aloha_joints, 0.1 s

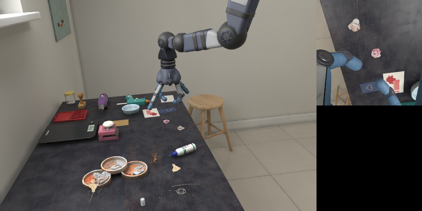R joints 6 10 81 5 -91 2, 356 -45 845, 0 0 -100, 97 -22 0, 37, tips 0 -27 133, 115 0 129, 0 27 133, -115 0 129. Torso joints 528. Base. Camera -184 889 1255, 50 -78 -36, -85 -52 -6
[0.111, 0.171, 1.413, 0.083, -1.585, 0.032, 0.25, 0.000, -0.027, 0.133, 0.115, 0.000, 0.129, 0.000, 0.027, 0.133, -0.115, 0.000, 0.129, 0.528, 0.000, 0.000, 0.000]

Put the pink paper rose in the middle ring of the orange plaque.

[0.115, 0.172, 1.409, 0.072, -1.582, 0.038, 0.25, 0.000, -0.027, 0.132, 0.115, 0.000, 0.129, 0.000, 0.026, 0.133, -0.115, 0.000, 0.129, 0.528, 0.015, 0.034, -0.077]
